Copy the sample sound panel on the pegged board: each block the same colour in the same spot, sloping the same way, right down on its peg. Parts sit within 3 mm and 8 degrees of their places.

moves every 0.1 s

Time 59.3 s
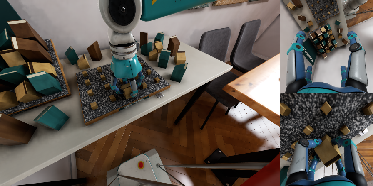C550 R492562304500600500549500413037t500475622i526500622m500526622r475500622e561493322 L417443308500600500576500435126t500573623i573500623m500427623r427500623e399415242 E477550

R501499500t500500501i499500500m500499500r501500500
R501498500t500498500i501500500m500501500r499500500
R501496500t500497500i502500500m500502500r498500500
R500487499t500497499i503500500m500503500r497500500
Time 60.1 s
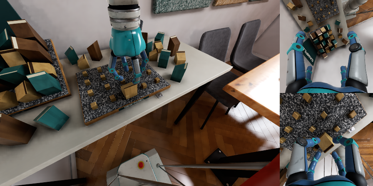C550 R495546307499600500546500411047t500470622i530500623m500530623r470500622e564485324 L417443308500600500576500435126t500573623i573500623m500427623r427500623e399415242 E477550

R537487534500508500500t500498501i503500500m500502500r498500500
R547496542500510500500t500498501m500502501r498500501
R550498545500510500500
R552499546500511500500t500499500m500501500e547485493
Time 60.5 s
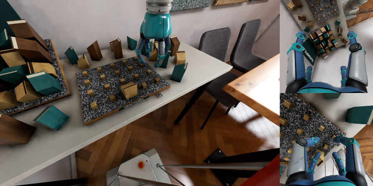C550 R515545325500600500533500406052t500468623i533500623m500533623r467500623e584480324 L417443308500600500576500435126t500573623i573500623m500427623r427500623e399415242 E477550

R551499547500511500500t500499500e542485491
R551498546500511500500
R552498547500511500500 L500499499
R551498547500511500500
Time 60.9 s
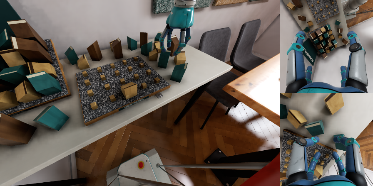C550 R537545346500600499517500401052t500467623i533500623m500533623r467500623e601475320 L417444308500600500576500435126t500573623i573500623m500427623r427500623e399415242 E477550

R550500546500511500500
R543508539501509500500
R533518530501507499500
R519522517
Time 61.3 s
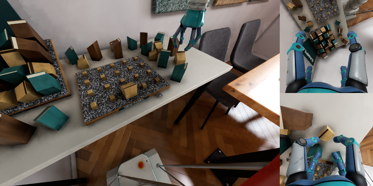C550 R554551361500600500505500400052t500467623i533500623m500533623r467500623e607475317 L417444308500600500576500435126t500573623i573500623m500427623r427500623e399415242 E477550

R508520507500502500500
R502512501
R500504499
R500500499
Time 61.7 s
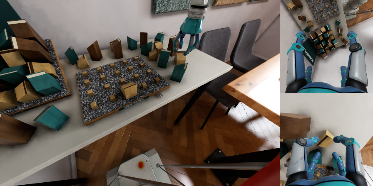C550 R555555362500600500504500400052t500467623i533500623m500533623r467500623e606478317 L417444308500600500576500435126t500573623i573500623m500427623r427500623e399415242 E477550

hold
hold
R500509499500499500500
R501520499500498500500
R501526499
